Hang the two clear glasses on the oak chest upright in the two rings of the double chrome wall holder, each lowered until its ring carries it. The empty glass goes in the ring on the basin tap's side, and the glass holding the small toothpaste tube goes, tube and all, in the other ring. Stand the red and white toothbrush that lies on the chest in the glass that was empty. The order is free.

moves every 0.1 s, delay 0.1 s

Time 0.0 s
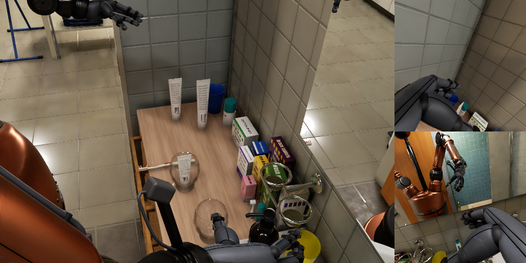C540 R516598319525549584596501471081t513490603i518589604m503590605r489590602e428523294 L457604480586541469472486405080t513510603i518411604m503411605r489410602e378518449

hold
Lt500501500i500498500
Lt500507497i500492496m500495498r500498499
Lt500514493i500486492m500490494r500492496
L500500500t499517489i500481487m500483488r500488493
Lt500514489i500485490r500483488
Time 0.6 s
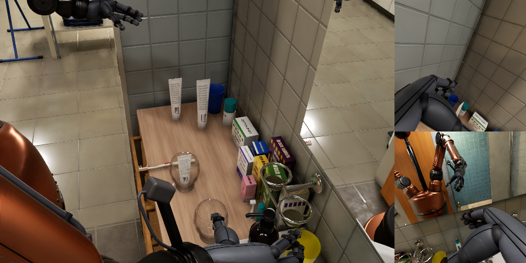C540 R516598319525549584596501471081t513490603i518589604m503590605r489590602e428523294 L457604480586541469472486405080t513520599i518403601m503404601r489405600e378518449

Lt500508492i500491492m500491493
Li500496496m500494496r500492493
Li500498497
Lt500501499
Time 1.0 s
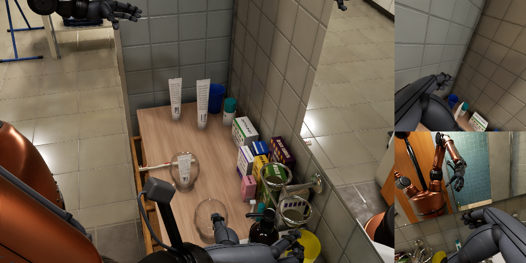C540 R516598319525549584596501471081t513490603i518589604m503590605r489590602e428523294 L457604480586541469472486405080t513531590i518390591m503391592r489390589e378518449

L502506499i500500499r500499499
L505515497502501501500
L510527494503501503500
L513538490503501503500
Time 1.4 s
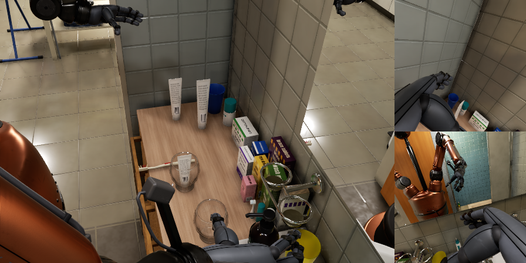C540 R516598318525549584596501471081t513490603i518589604m503590605r489590602e428523294 L458608479585543469471487405080t513531589i518390590m503389591r489389588e381519451

L513544486504502503500
L512546484504502503500
L511545482504501503500
L510545480503501503500
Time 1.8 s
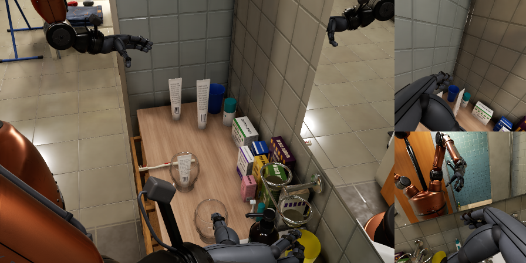C540 R516598319525549584596501471081t513490603i518589604m503590605r489590602e428523294 L464628472582549469469491405080t513531589i518390590m503389591r489389587e399530461

L510544479503502503500
L509544479503502503500
L508544478503501503500
L509543477503501503500e537546497
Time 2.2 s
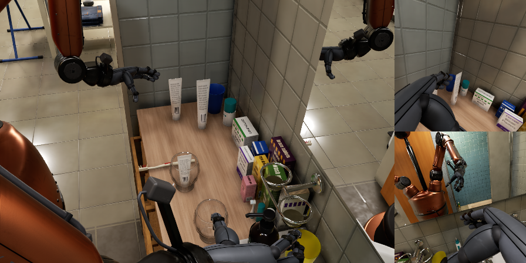C540 R516598319525549584596501471081t513490603i518589604m503590605r489590602e428523294 L468648463579554470467494406080t513531589i518390590m503389591r489389587e418548466

L509543476503501502500e535546494
L509543476503501502500e530546493
L511542477503501503500e526544489
L512542479503501503500
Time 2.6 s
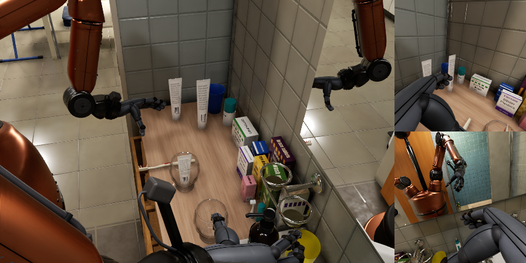C540 R516598319525549584596501471081t513490603i518589604m503590605r489590602e428523294 L472667453576558471466498406080t513531589i518390590m503389591r489389587e433569464

L511535483503501502500
L509525488502501502500
L506514493
L502505498
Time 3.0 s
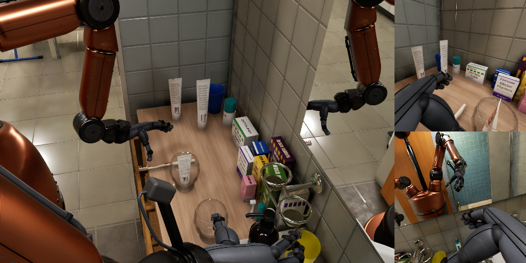C540 R516598319525549584596501471081t513490603i518589604m503590605r489590602e428523294 L476681446574561472464500407080t513531589i518390590m503389591r489389587e440584459

hold
hold
L501500500
L507505496
L513511492t500497503i500505504m500506504r500505504
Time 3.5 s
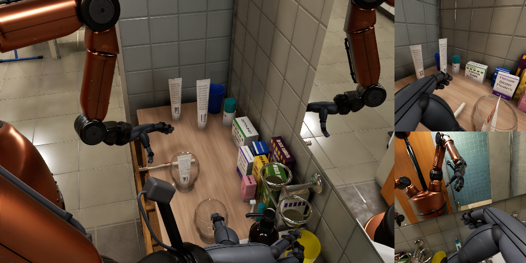C540 R516598319525549584596501471081t513490603i518589604m503590605r489590602e428523294 L477682446574561472464500407080t513531589i518390590m503389591r489389587e441585458

L519516489t500495504
L522518488t500496504m500505504r500505504
L521517490i500504503m500504503r500504504
L518516493t500498501i500503503r500503503
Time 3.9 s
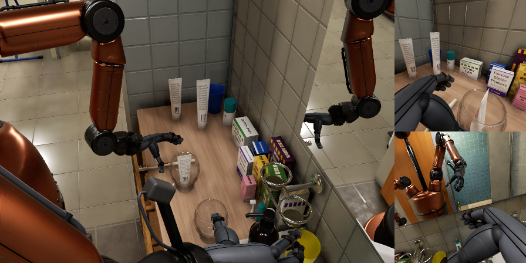C540 R516598319525549584596501471081t513490603i518589604m503590605r489590602e428523294 L483688442574561472464500407080t513528592i518394593m503394595r489393591e444591454

L515512494t500498501
L511509495t500497502
L506505497t500500501i500502501m500501501
Lt500493504i500506503m500503501
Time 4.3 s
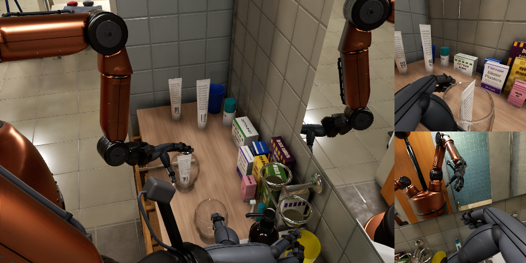C540 R516598319525549584596501471081t513490603i518589604m503590605r489590602e428523294 L491694438574561472464500407080t513525595i518398596m503397597r489397594e445597450

Lt500499500i500501501m500501500
Lt500498501i500504503m500505504r500507504
L500500501t500491506i500510506m500510507r500513508
Lt500489507i500512507m500511507r500513507
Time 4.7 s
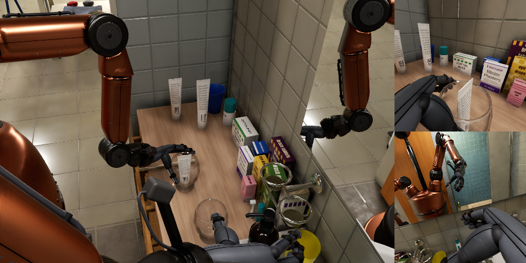C540 R516598319525549584596501471081t513490603i518589604m503590605r489590602e428523294 L492695438574561472464500407080t513522596i518401598m503400598r489398595e446597450

Lt500491505i500512505m500512504r500512504
Lt500505497i500512502m500512501r500512501
Lt500508495i500498499m500512500r500513500
Lt500494502i500503501m500501500r500505500
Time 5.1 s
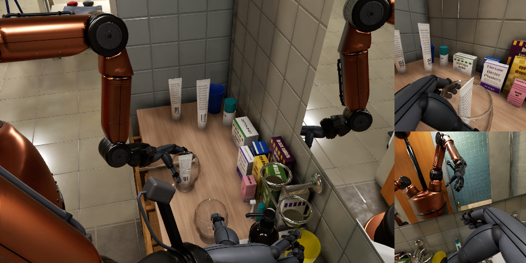C540 R516598319525549584596501471081t513490603i518589604m503590605r489590602e428523294 L492695438574561472464500407080t512515601i518415605m503414605r489415602e446597450

Lt501467508i500512503m500500501r500499500
Lt501451507i499524503m500504501r500499500
L500500500t501453502i499525501m500511500r501508501
Lt500459501i499527502m500514500r501510501
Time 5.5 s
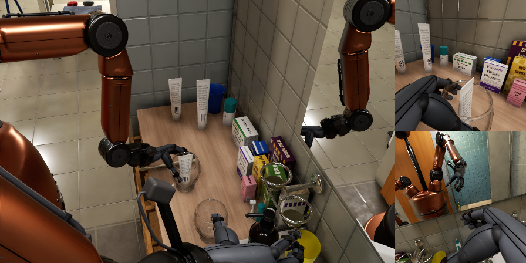C540 R516598318525549584596501471081t513490603i518589604m503590605r489590602e428523294 L492695438574561472464500407080t513509604i518415605m503414605r489417602e446597450

hold
Lt498460500
hold
hold
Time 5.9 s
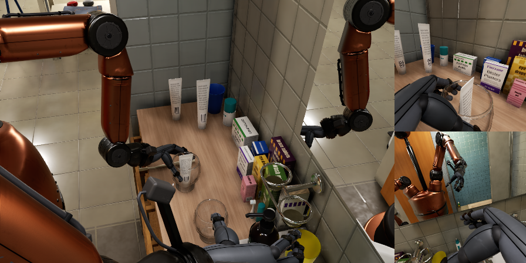C540 R516598319525549584596501471081t513490603i518589604m503590605r489590602e428523294 L492695438574561472464500407080t514508604i517417605m503415605r489419602e446597450

L500491500
L500481500
L504472498500501500500
L507467495500502500500
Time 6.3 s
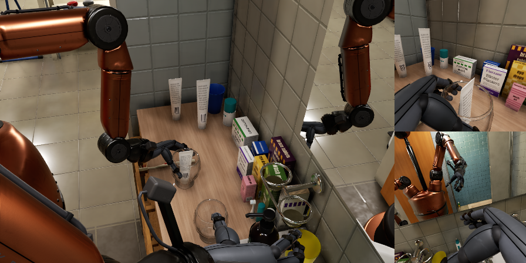C540 R516598319525549584596501471081t513490603i518589604m503590605r489590602e428523294 L492690438573562472464500407080t512509604i517417606m503415605r489419602e446593451

L513461491500503500500
L519457487500504500500e500459491
L524457485500504500500e500460486
L526459483500503500500
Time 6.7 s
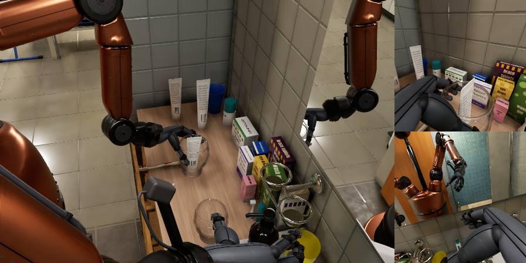C540 R516598319525549584596501471081t513490603i518589604m503590605r489590602e428523294 L499672434572562468459500409080t512509604i517417606m503415606r489419602e445577449

L527460482500503500500
L529461482500503500500
L531463481500503500500
L531465481500503500500
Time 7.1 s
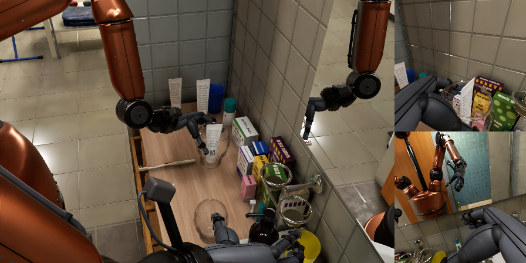C540 R516598319525549584596501471081t513490603i518589604m503590605r489590602e428523294 L511655426570562465455500411080t512509604i517417606m503415606r489419602e444562443

L530467481
L528471482500502499500
L522477486
L515484491500501500500
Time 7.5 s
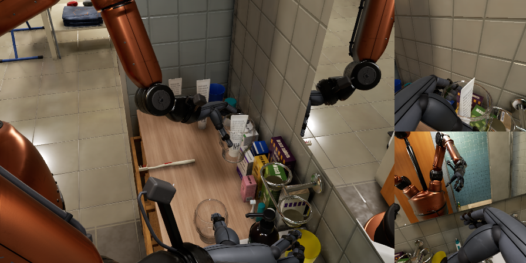C540 R516598318525549584596501471081t513490603i518589604m503590605r489590602e428523294 L524642417570561462452500412080t512509604i517417606m503415606r489419602e443554436

L507492496
L502497499
hold
hold
L507500496500500499500
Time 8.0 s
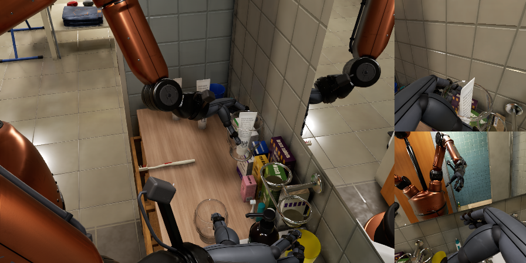C540 R516598319525549584596501471081t513490603i518589604m503590605r489590602e428523294 L527639416569561462452500412080t512509604i517417606m503415606r489419602e443552433

L517500491
L526501486500500498500t500460501
L530501485500500497500
L526501486
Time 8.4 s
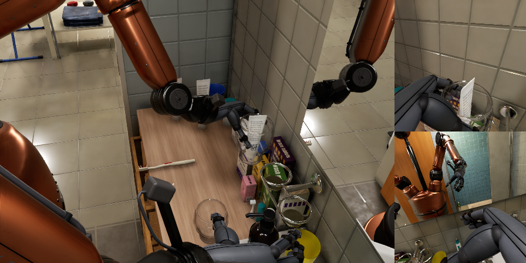C540 R516598319525549584596501471081t513490603i518589604m503590605r489590602e428523294 L534639412570560462452501412080t512509604i517417606m503415606r489419602e446556430

L520501490500500499500
L516501492
L513503494
L508506496
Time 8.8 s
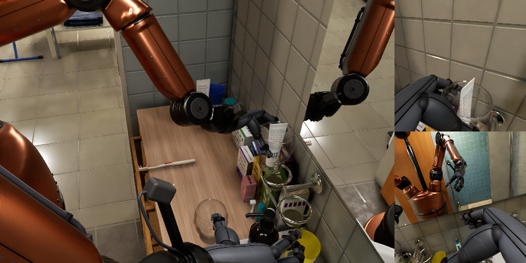C540 R516598319525549584596501471081t513490603i518589604m503590605r489590602e428523294 L544640407571559462452502412080t512509604i517417606m503415606r489419602e450562424

L503509498
L500511499
L500511500
L500511500
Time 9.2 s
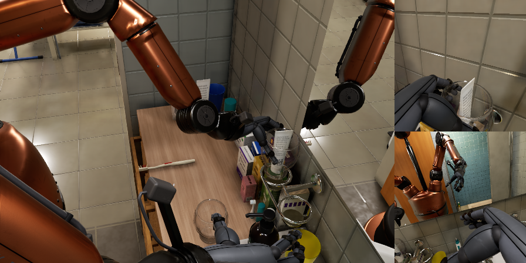C540 R516598319525549584596501471081t513490603i518589604m503590605r489590602e428523294 L547644405571559462452502412080t512509604i517417606m503415606r489419602e452566422

L499510500
L499506500
Lt500461501
hold
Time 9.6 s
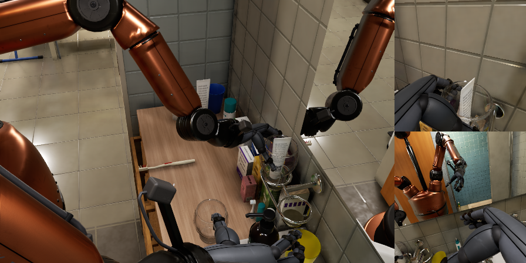C540 R516598319525549584596501471081t513490603i518589604m503590605r489590602e428523294 L547649405571559462452502412080t512509604i517417606m503415606r489419602e453570422

hold
hold
L500504501
L500508501
L499510500
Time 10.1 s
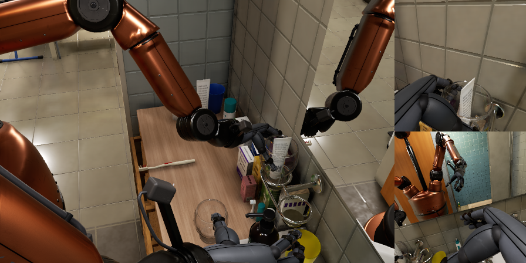C540 R516598319525549584596501471081t513490603i518589604m503590605r489590602e428523294 L547650405571559462452502412080t512509603i517418606m503415606r489419602e453570422

L499510499t500471503i500518502m500509501r501507501
Lt500490502i500506501m500503500r500502500
Lt500501500i500499500m500499500r500499500
Lt500502499i500497500m500497500r500497500
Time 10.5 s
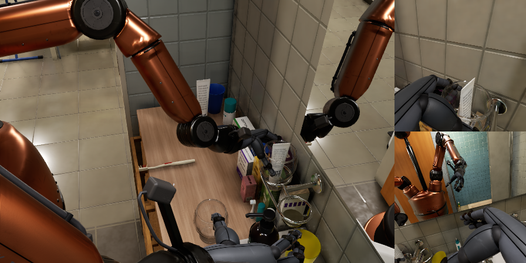C540 R516598319525549584596501471081t513490603i518589604m503590605r489590602e428523294 L547653405572559462452502412080t512510603i518417606m503415606r489419602e453573422

Lt500503499i500496499m500495499r500496500
Lt500509495i500489494m500487494r500484495
Lt500509494i500487492m500490495r500486495
Lt501506496i500486491m500494497
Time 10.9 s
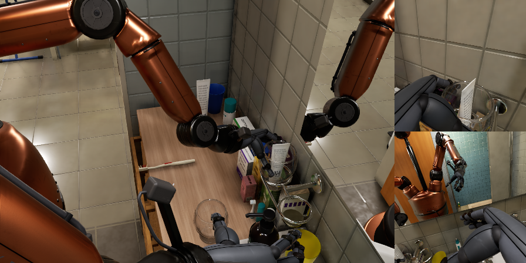C540 R516598319525549584596501471081t513490603i518589604m503590605r489590602e428523294 L547653406572559462452502412080t512516601i518411604m503408604r489412601e453573422

L500500500t501500499i500492494
Lt503498501i500501499
L499499501i500503502
L493495504i500503502
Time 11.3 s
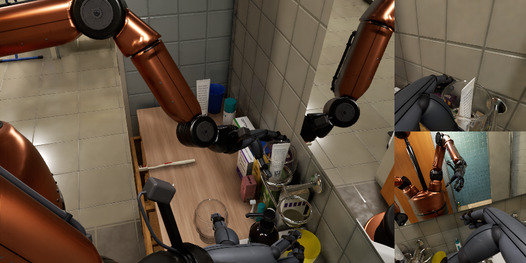C540 R516598319525549584596501471081t513490603i518589604m503590605r489590602e428523294 L547653405571559462452502412080t513520598i518400597m503402601r489402597e453573422

L487490507t500500501
L482484510t499500501r501500500
L478481512t498499500
L477481512
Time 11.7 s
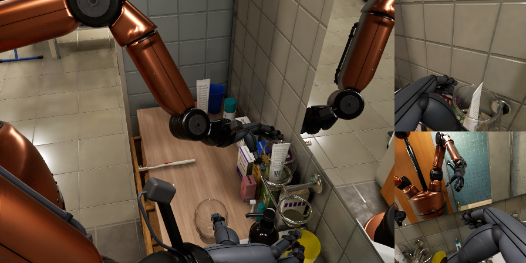C540 R516598319525549584596501471081t513490603i518589604m503590605r489590602e428523294 L542649408571559462452502412080t514519599i518403599m503402601r489402597e451567426

L477482512
L479483511
L482485510
L489491505
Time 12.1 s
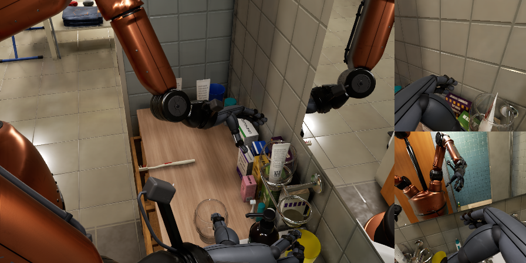C540 R516598319525549584596501471081t513490603i518589604m503590605r489590602e428523294 L532641414572559462452502412080t513518599i518403599m503402601r490402597e446556432

L497497501
hold
hold
hold
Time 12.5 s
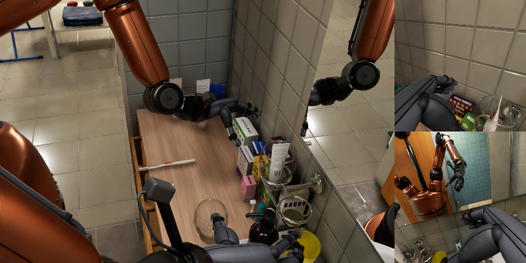C540 R516598319525549584596501471081t513490603i518589604m503590605r489590602e428523294 L529639415571559462452502412080t513518599i518403599m503402601r490402597e444554433

Lt500500501i499501501m500506501r500501501
Lt500497503i498504503m500527500r499516503
Lt500494504i496507504m501550485r500549494
Lt500493503i496508503m502551467r502560468
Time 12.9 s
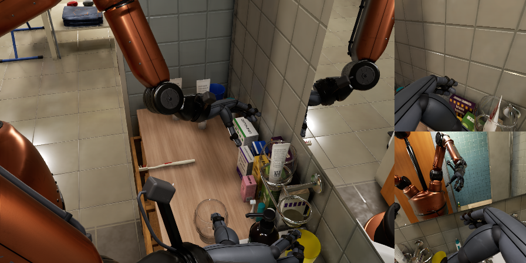C540 R516598319525549584596501471081t513490603i518589604m503590605r489590602e428523294 L529639415571559462452502412080t513517600i516404601m503421602r489413600e444554433

Lm501532464r502542459
Lt500497501r502516467
hold
Lm500501497r500501495
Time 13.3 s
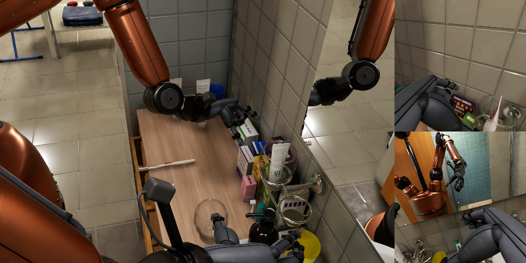C540 R516598319525549584596501471081t513490603i518589604m503590605r489590602e428523294 L529639415571559462452502412061t513511603i513411603m505463565r491466559e444554433

Lr500500497
hold
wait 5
L492507506500497501500t500494501i499505501
L484515513500494503500t500488498i499515494
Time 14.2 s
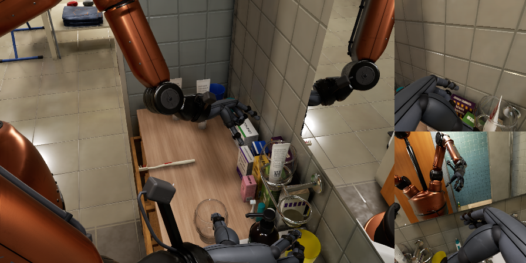C540 R516598319525549584596501471081t513490603i518589604m503590605r489590602e428523294 L529639415571559462452502412060t513511603i513411603m505464563r491466555e444554433

L477524519500492505500t500485492i500518488
L471530524501490507500t500487487i501513488
L468533527501488508500t500490489i501509493
L468534526500488508500t500489494i501509498
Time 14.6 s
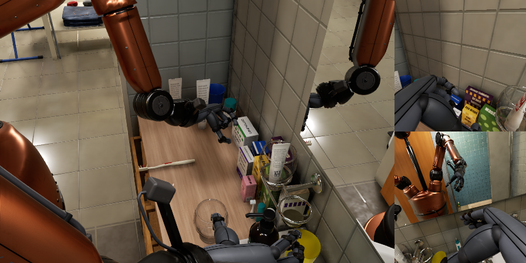C540 R516598319525549584596501471081t513490603i518589604m503590605r489590602e428523294 L519649423571564471463499407034t513494597i513431593m505464563r491466555e445556435

L468534526501488508500t501489498i501505500
L468534526501488508500t501495499i501505500
L469534525501488507500i500502500
L470535526501488507500t500500499
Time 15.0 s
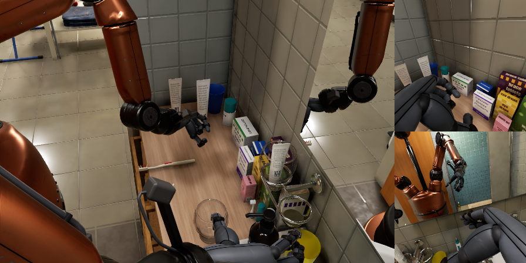C540 R516598319525549584596501471081t513490603i518589604m503590605r489590602e428523294 L505664436567573484481497402019t514483591i514439592m505464563r491466555e446562438

L470536525500488508500t500499500
L470536525500488508500t499500500i500502499
L471537524501488508500t500496499i501506498m500500498r500500498
L472537524501488508500t500498500i500502500m500500499r501500500
